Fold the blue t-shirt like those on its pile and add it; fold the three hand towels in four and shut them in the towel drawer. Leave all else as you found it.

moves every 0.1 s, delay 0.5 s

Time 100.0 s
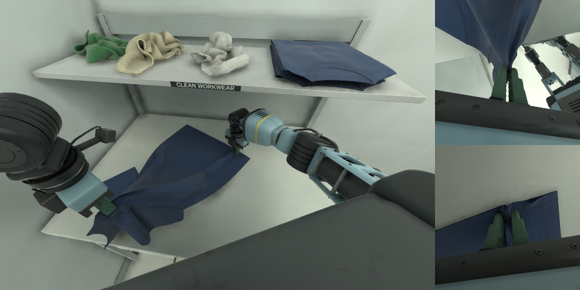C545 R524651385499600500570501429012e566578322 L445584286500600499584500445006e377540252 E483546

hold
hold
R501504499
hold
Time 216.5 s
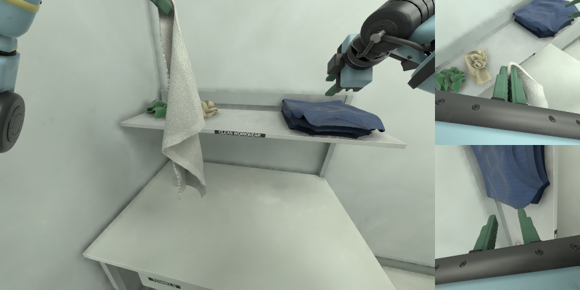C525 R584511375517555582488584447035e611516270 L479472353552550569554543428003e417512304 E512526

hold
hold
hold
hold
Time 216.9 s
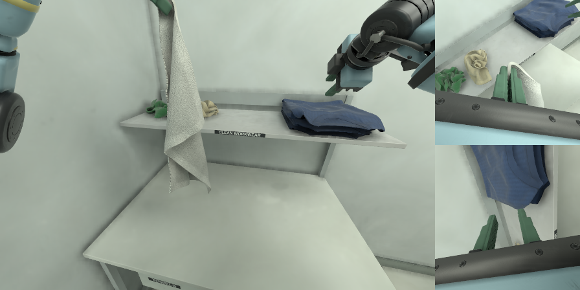C525 R584511375517555582488584447035e611516270 L479472353552550569554543428003e417512304 E512526

hold
hold
hold
hold
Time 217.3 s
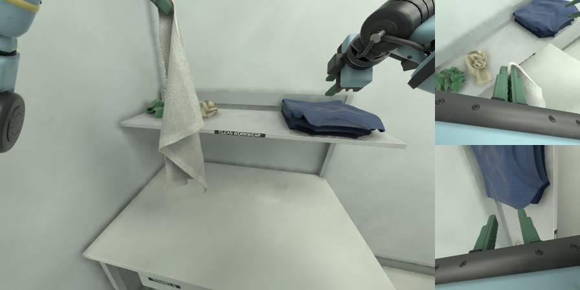C525 R584511375517555582488584447035e611516270 L479472353552550569554543428003e417512304 E512526

hold
hold
hold
hold
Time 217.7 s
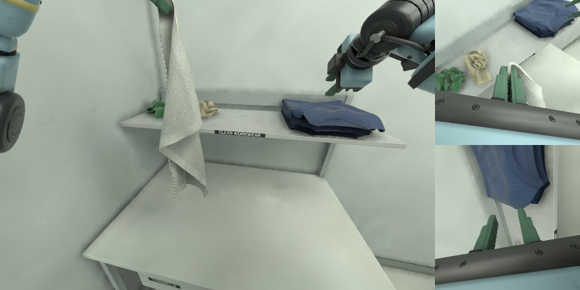C525 R584511375517555582488584447035e611516270 L479472353552550569554543428003e417512304 E512526

hold
hold
hold
hold
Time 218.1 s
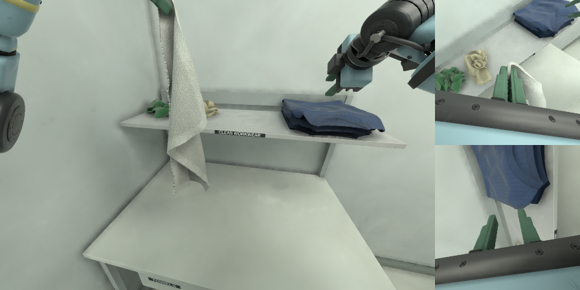C525 R584511375517555582488584447035e611516270 L479472353552550569554543428003e417512304 E512526

hold
hold
hold
hold
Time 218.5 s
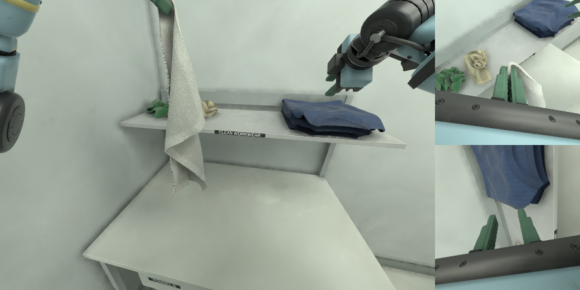C525 R584511375517555582488584447035e611516270 L479472353552550569554543428003e417512304 E512526

hold
hold
hold
hold
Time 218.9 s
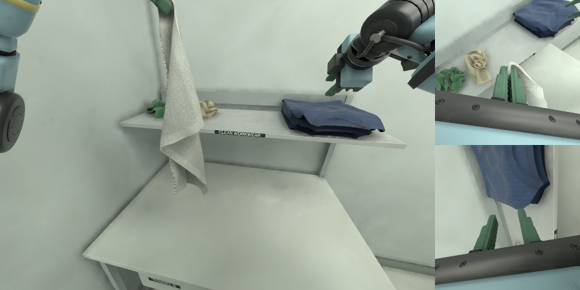C525 R584511375517555582488584447035e611516270 L479472353552550569554543428003e417512304 E512526

hold
hold
hold
hold
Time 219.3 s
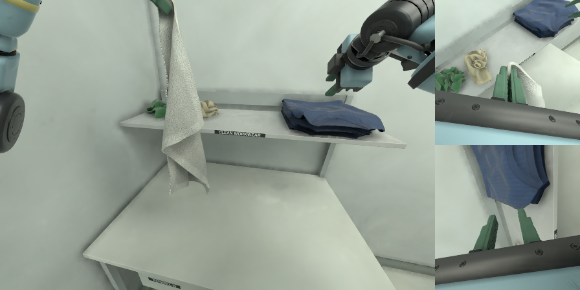C525 R584511375517555582488584447035e611516270 L479472353552550569554543428003e417512304 E512526

hold
hold
hold
hold
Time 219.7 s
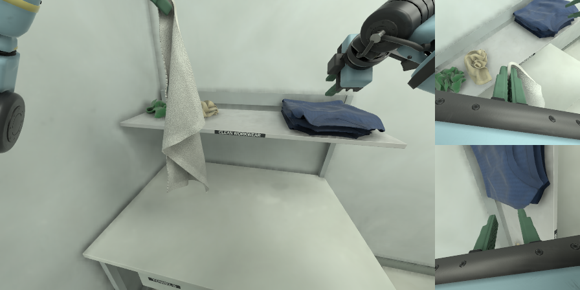C525 R584511375517555582488584447035e611516270 L479472353552550569554543428003e417512304 E512526

R499501501
R495503502500499502500
R490506503501498504500
R485510504502497506500e502504501
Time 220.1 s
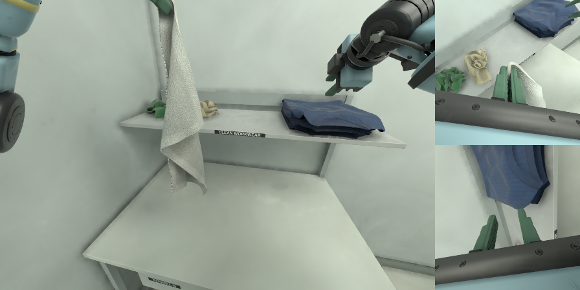C525 R584511375517555582488584447035e611516270 L479472353552550569554543428003e417512304 E512526

R481513506502495508500e502505502
R476516506501494510500e502507502
R470520506501494513500e502509503
R464521505501493515500e502510503
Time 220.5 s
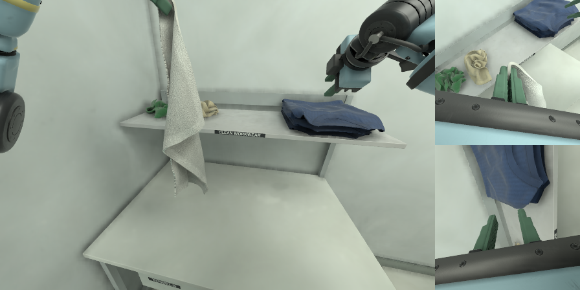C525 R583512375515555582487584447035e611517271 L479472353552550569554543428003e417512304 E512526

R460525503500492518500e502511504
R457525501499492521500e503513503
R454528497498491523500e503516505
R450529493496491526500e503515504 L500500500
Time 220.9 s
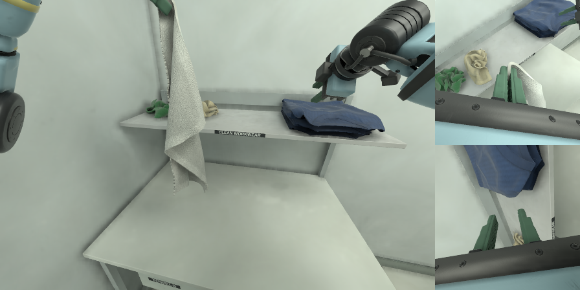C525 R573518377502554584479582447035e612519272 L479472353552550569554543428003e417512304 E512526

R449528489494492528500e503516504
R448527484492492530500e503519504
R449526479489492533500e504520503
R451521475487492535500e504519502
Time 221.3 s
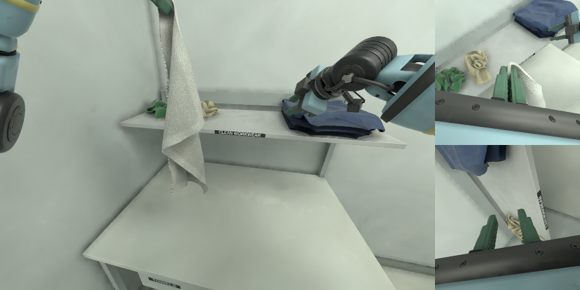C525 R555529378477552582462573443035e613525274 L479472353552550569554543428003e417513305 E512526

R454522472484493536500e503521503
R458516470481494538500e503523502
R462513468478495539500e503524502
R468511468476495539500e503524501
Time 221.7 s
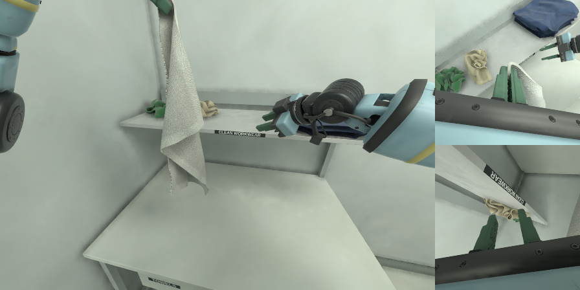C525 R532541372446543572443544431035e614533275 L479472353552550569554543428003e417512304 E512526

R475508469475496539500e503524500
R482505471473497539500e503525499
R488506474471498539500e502527499
R494506477470499539500e502526498
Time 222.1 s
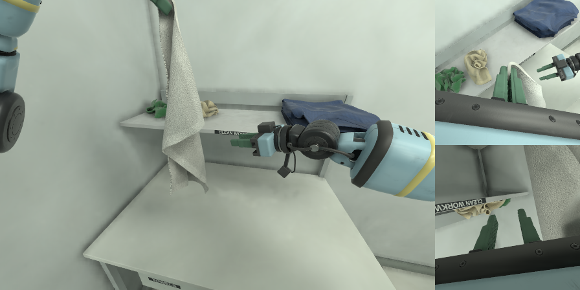C525 R514549361423525559439497421035e615540276 L479472353552550569554543428003e417512304 E512526

R501506481469500538500e502524497
R507511484469500537500e502524497
R511514487470502536500e501522496
R514516490470503535500e500521496
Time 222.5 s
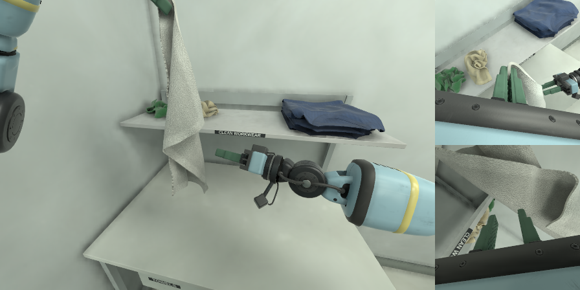C525 R503553346413493550469429437035e616552276 L479472353552550569554543428003e417513305 E512526

R517519491471504533500e500520495
R519525491472505531500e501520495
R520526491474507529500e500518495
R520529491475508527500e500517494
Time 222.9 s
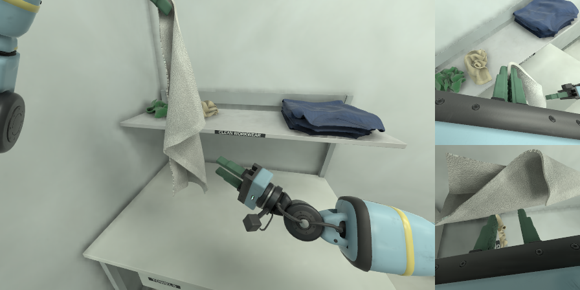C525 R504557338425472559519404480035e617562274 L479472353552550569554543428003e417512304 E512526

R520529490477508525500e500516494
R520530488479508523500e500515494
R520530487481509520500e500514494
R518527487483509517500e500512495
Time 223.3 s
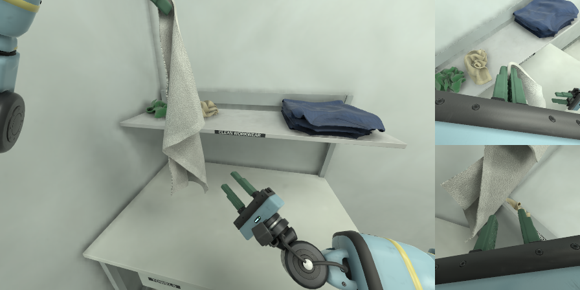C525 R511565334442470575559420513035e618569273 L479472353552550569554543428003e417512304 E512526

R516525487485508515500e500511495
R514523487486508513500e500510496
R513520488488507511500e499508496
R510517489491506509500e499507497
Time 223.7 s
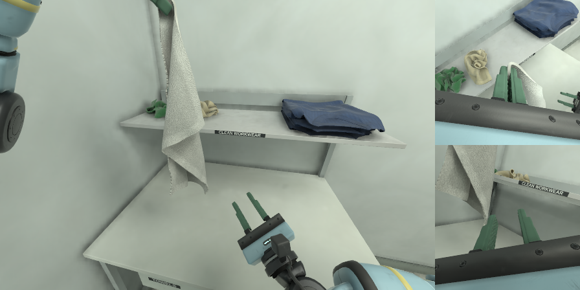C525 R520579329462482591586457528035e618576270 L479472353552550569554543428003e417513305 E512526

R508513490493505507500e499505498
R506510493494504505500e499504498
R504507495496503503500e500503498
R502503497e500501499
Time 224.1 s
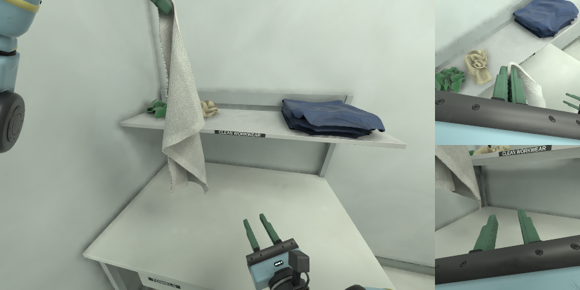C525 R528590323477498597596485523035e618581268 L479472353552550569554543428003e417512304 E512526

hold
hold
hold
hold
